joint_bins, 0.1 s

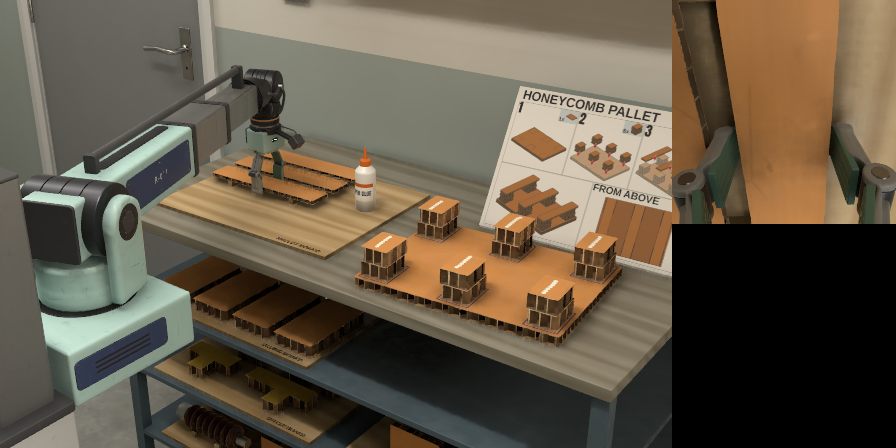R joints -20 89 138 138 0 -89 109, 739 258 27, 0 0 -100, -100 -3 0, 61. Torso joints 622. Camera -731 -1151 843, 70 58 -41, 63 -78 -2

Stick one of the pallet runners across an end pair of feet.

128 128 128 128 128 128 128 138 128
